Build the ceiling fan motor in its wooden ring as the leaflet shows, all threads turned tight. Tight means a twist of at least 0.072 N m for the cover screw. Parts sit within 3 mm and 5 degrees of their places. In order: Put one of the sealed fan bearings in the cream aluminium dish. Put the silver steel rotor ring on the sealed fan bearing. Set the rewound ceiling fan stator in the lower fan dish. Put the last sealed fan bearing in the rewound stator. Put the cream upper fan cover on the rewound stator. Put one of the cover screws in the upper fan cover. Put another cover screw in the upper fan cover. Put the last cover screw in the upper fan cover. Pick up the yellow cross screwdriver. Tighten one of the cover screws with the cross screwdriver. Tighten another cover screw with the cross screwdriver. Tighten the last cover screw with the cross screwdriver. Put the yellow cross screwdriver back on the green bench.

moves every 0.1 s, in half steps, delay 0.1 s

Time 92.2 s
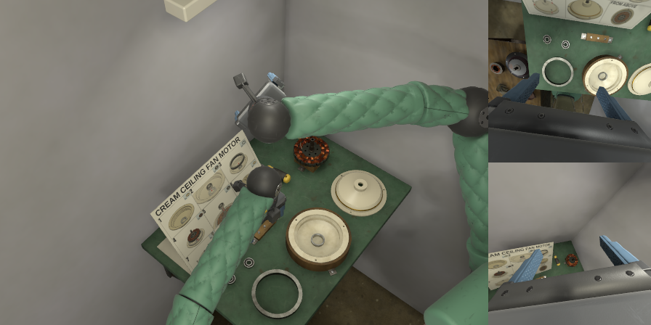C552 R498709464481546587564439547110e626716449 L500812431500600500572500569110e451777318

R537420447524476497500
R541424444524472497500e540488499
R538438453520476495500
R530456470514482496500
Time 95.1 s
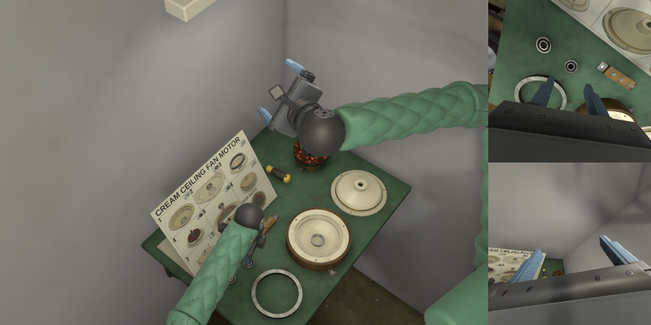C552 R507692451464531588551428547110e641711446 L488864434500600500533501594057e443799317

L494532503500492500500
L500512500500496500500
L502502500500498502497
hold
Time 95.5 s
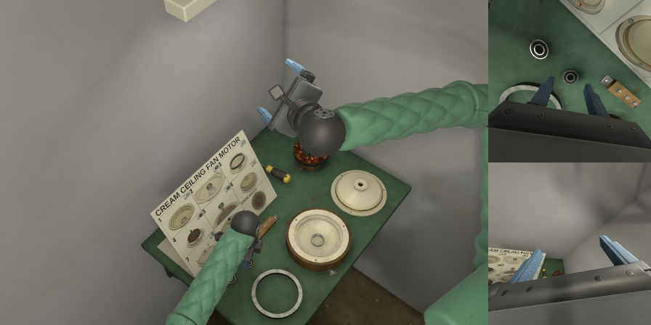C552 R507692451464531588551428547110e641711446 L486871434500600500528500596057e443801317

hold
hold
hold
hold
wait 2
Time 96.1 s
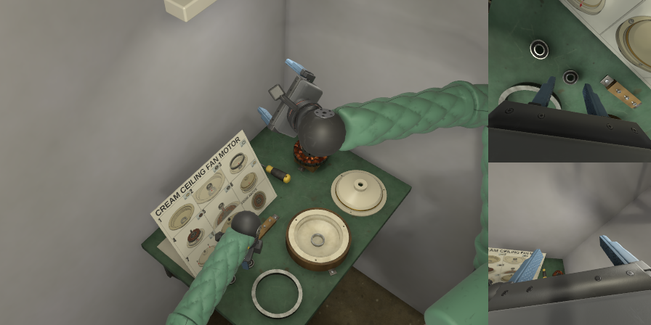C552 R507692451464531588551428547110e641711446 L486871435500600500528500596054e443800318

L504494499
hold
L504494499
hold
hold
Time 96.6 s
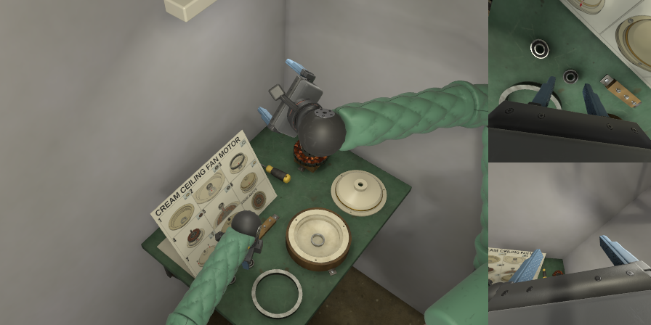C552 R507692451464531588551428546110e641711446 L486870434500600500528500596054e443800317

hold
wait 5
L502508502
L503520504500500498500
L503530504
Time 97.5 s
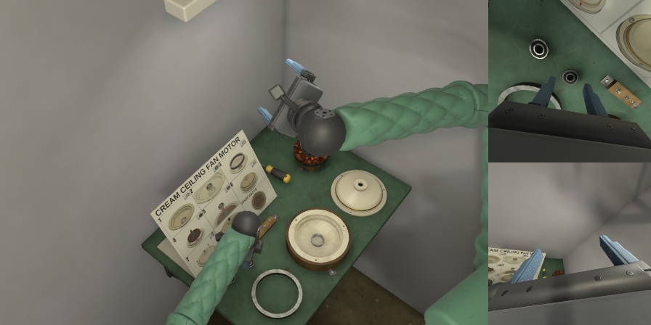C552 R507692451464531588551428547110e641711446 L486873435500600500528500596054e443802318

L503534504
L502528502
L502518500
L504508499
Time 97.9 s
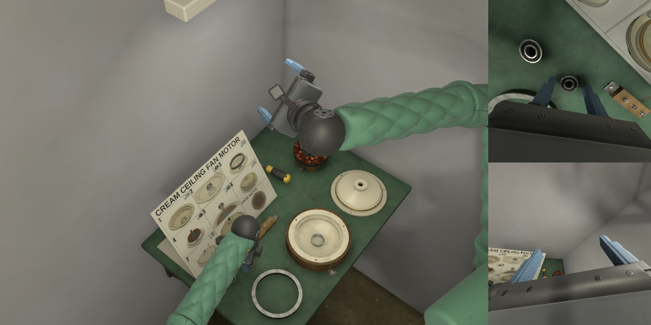C552 R507692451464531588551428547110e641711446 L486879435501600500528500596054e442805319

hold
hold
L502496500500500500469
hold
hold
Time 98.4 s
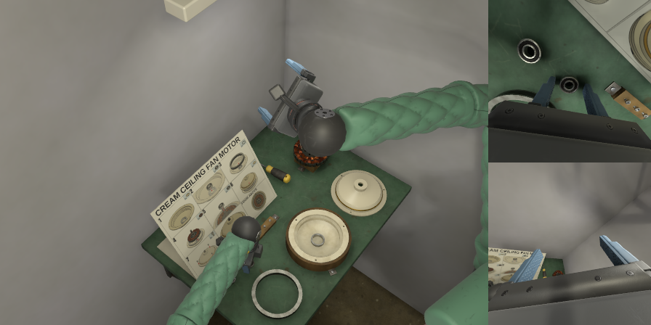C552 R507692451464531588551428547110e641711446 L486879435501600500528500596041e442805319

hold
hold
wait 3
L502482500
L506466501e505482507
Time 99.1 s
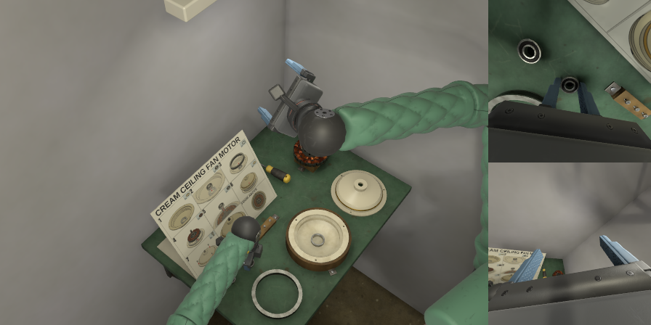C552 R507692451464531588551428547110e641711446 L486879435501600500528500596034e442805319

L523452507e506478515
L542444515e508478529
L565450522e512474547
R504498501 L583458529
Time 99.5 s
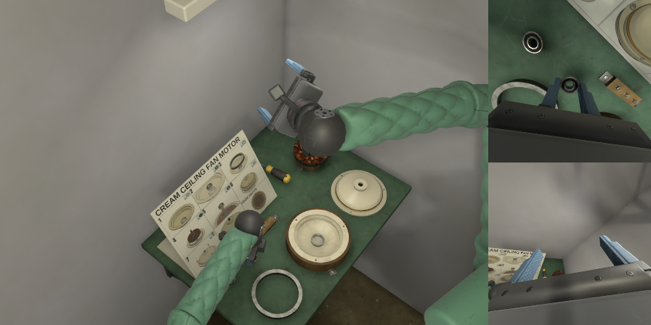C552 R507692451464531588551428546110e641711446 L492869437501600500528500596035e444798324

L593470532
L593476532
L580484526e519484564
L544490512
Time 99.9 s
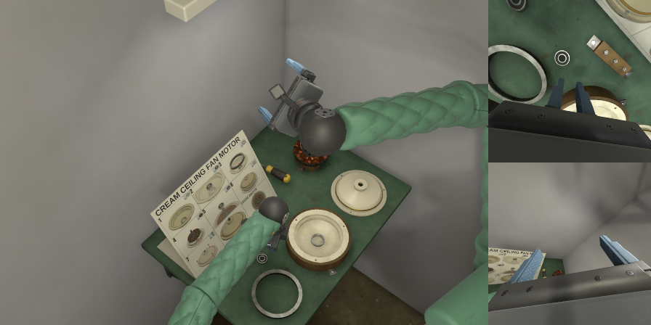C552 R507692451464531588551428547110e641711446 L511864444500600500528500596023e448793338

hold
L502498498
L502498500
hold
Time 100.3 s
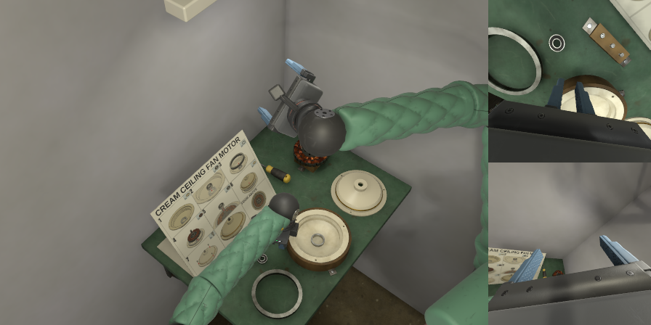C552 R507692451464531588551428546110e641711446 L514863445501600500528500596023e449792339

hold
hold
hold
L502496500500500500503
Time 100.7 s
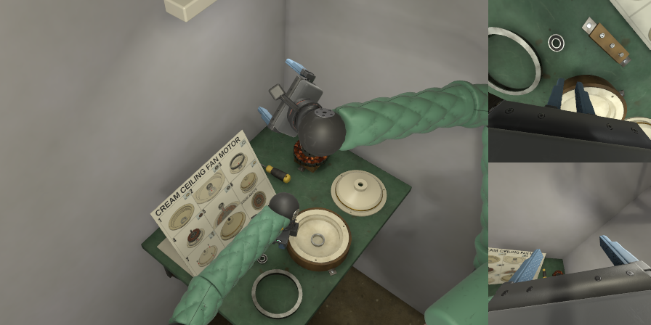C552 R507692451464531588551428547110e641711446 L515863445501600500528500596023e449792339

L496492499
L487488494500500500516
L468500488
L449518483500500500512
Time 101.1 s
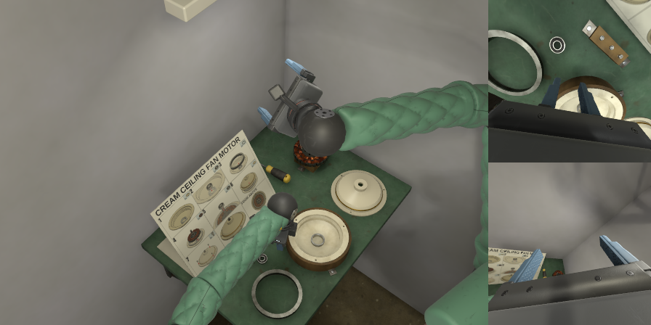C552 R507692451464531588551428547110e641711446 L512862444501600500528500596039e448793336

L439534478
L441538478500500502504e485530464
L457530483e491522477
L479516493e495516491
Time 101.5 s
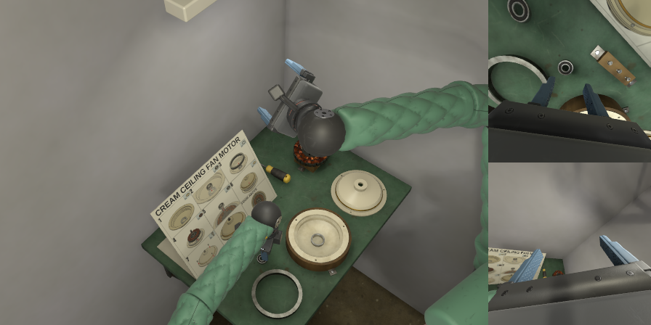C552 R507692451464531588551428546110e641711446 L498870439501600500528500596055e444798327

L494506499
hold
hold
hold
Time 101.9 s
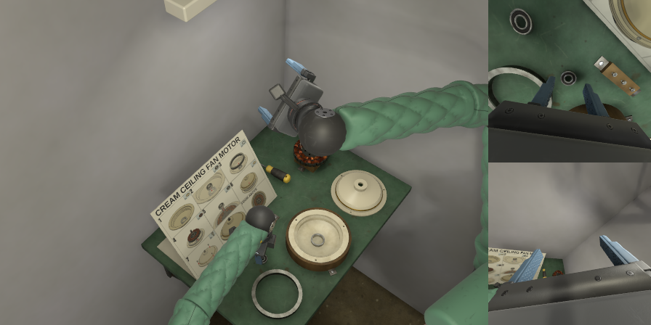C552 R507692451464531588551428547110e641711446 L497871439500600500528500596055e444799326

hold
hold
hold
hold
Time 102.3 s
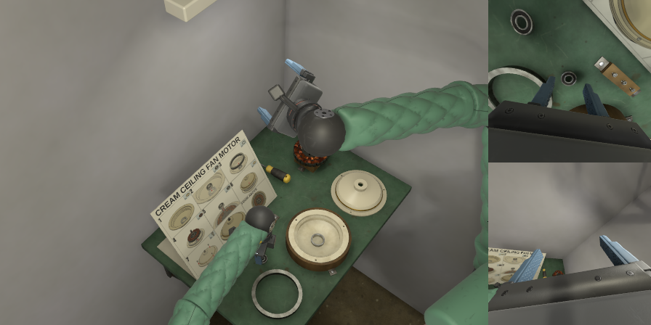C552 R507692451464531588551428547110e641711446 L497871439500600500528500596055e444799326

hold
L504508497
L504518497
L504524497
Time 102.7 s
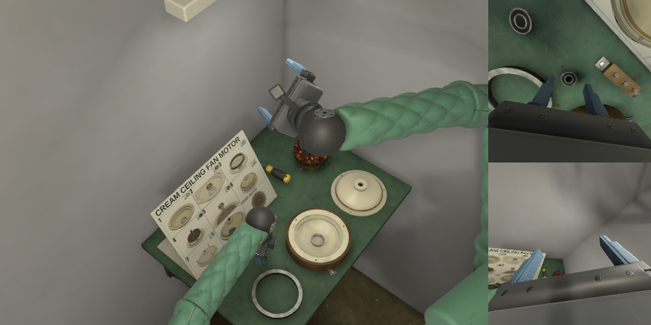C552 R507692451464531588551428546110e641711446 L497873439500600500528500596055e444800326

L504528497
L504524497
L504516499
L502506502
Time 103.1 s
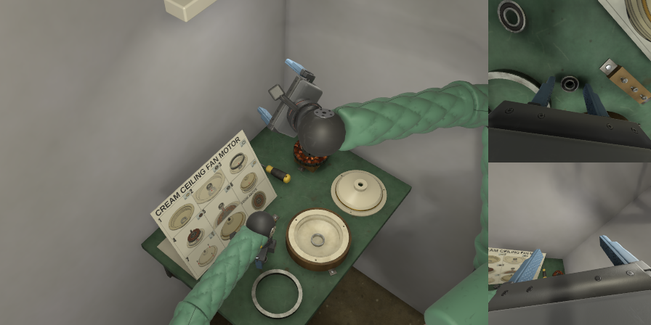C552 R507692451464531588551428547110e641711446 L497879439500600500528500596055e443803327

L502500500
hold
L504498499500500500468
hold
hold
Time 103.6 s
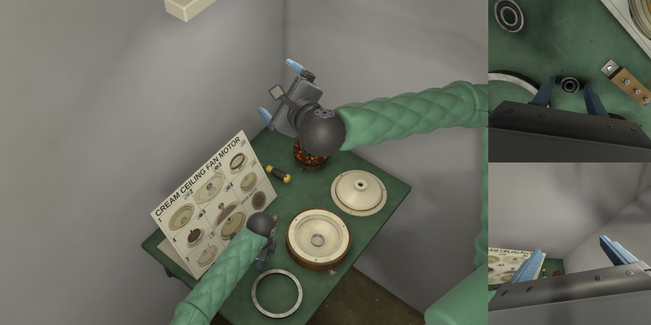C552 R507692451464531588551428546110e641711446 L497880439500600500528500596055e443804327

hold
hold
L502496500
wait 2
L502482500
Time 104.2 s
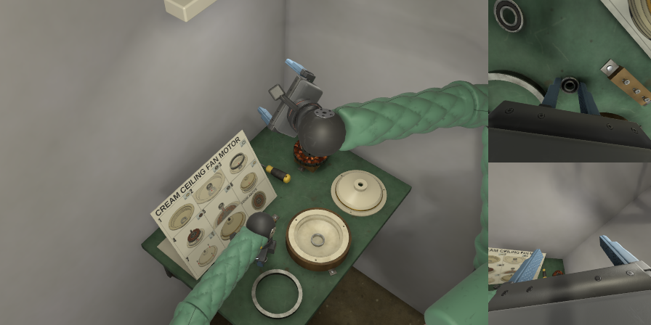C552 R507692451464531588551428547110e641711446 L497879439500600500528500596034e443804327

L506464501e504484503
L521444505e508474511
L538434511e511470525
L561442522e516470546
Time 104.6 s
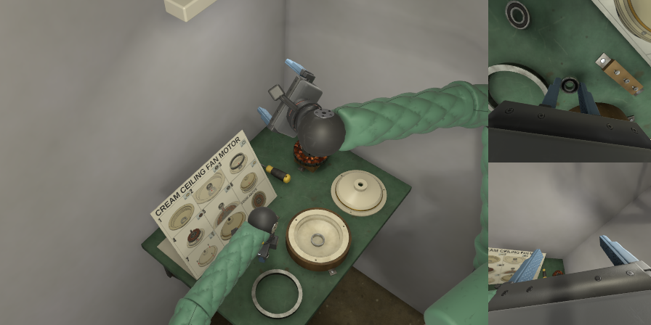C552 R507692451464531588551428546110e641711446 L501869440500600500528500596034e445797329

L583456529e521474566
L593470532e522480574
L595482532e524484577
L599492533e530488585
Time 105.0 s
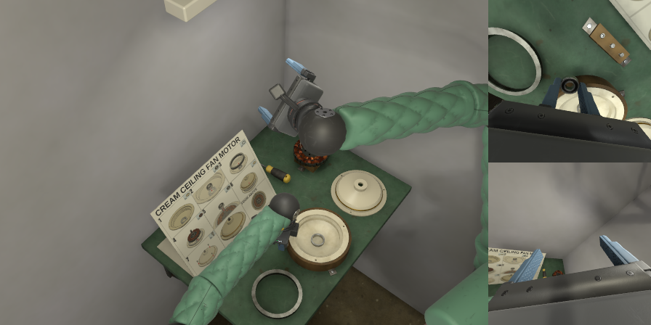C552 R507692451464531588551428547110e641711446 L520863447500600500528500596034e450791344

L597496533e529492581
L593504532e531498581
L585510529e530502577
L561514520
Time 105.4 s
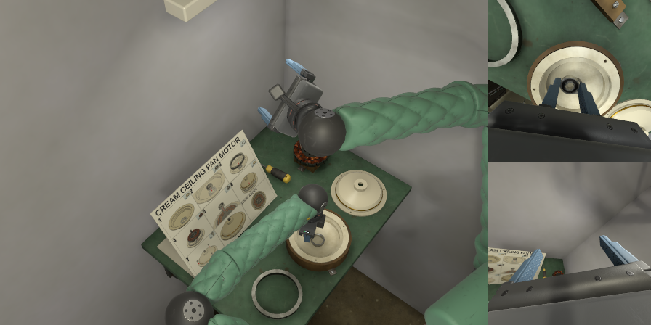C552 R507692451464531588551428547110e641711446 L539864453500600500528500596034e458788361

L538516511
L517520504
L506520499
L502512498
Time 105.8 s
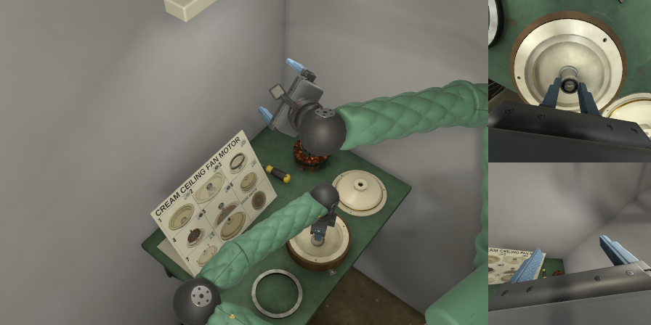C552 R507692451464531588551428547110e641711446 L545868455500600500528500596034e459790366

hold
hold
hold
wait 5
L502512498
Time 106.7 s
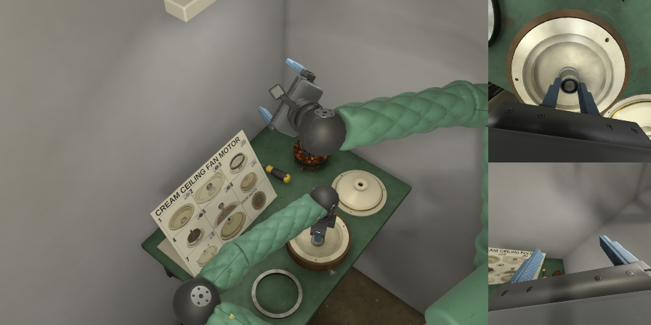C552 R507692451464531588551428547110e641711446 L544869455500600500528500596034e459790366

L499526496
L499524496
L502516498
L502510500
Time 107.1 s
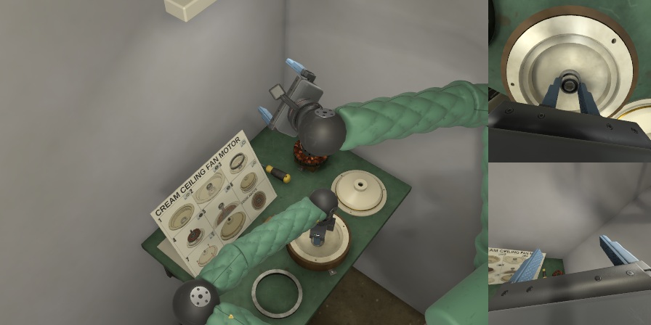C552 R507692451464531588551428547110e641711446 L544874455500600500528500596034e459793366

L502506500
L502502500
hold
hold
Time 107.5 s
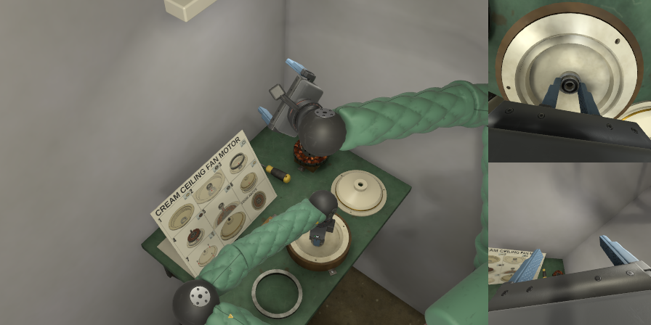C552 R507692451464531588551428547110e641711446 L544875455500600500528500596034e458794367

L502500498500500500510
hold
hold
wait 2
L502492500
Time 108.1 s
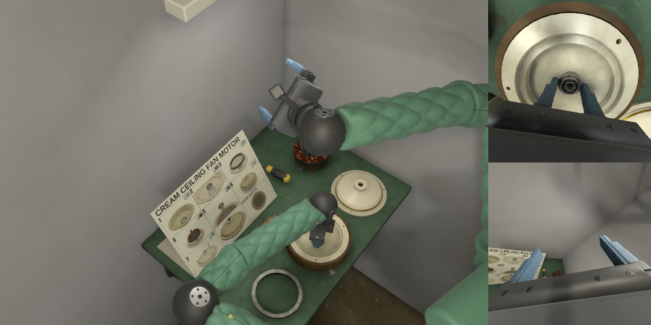C552 R507692451464531588551428547110e641711446 L544876454500600500528500596044e458794367

L502486500
L502482500e504492501
L502484500e504492501
L502488500500500502500e502498502
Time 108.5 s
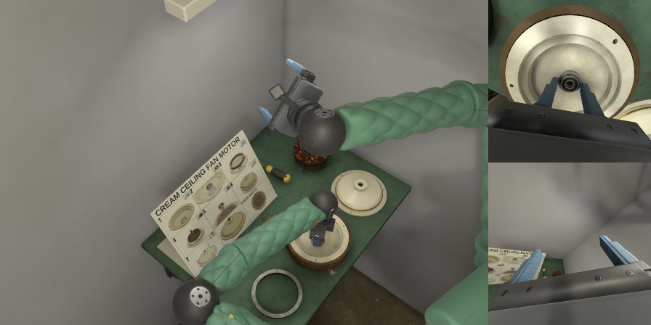C552 R507692451464531588551428547110e641711446 L544873455500600500528500596044e459792366

hold
hold
L502498500500500500464
hold
hold
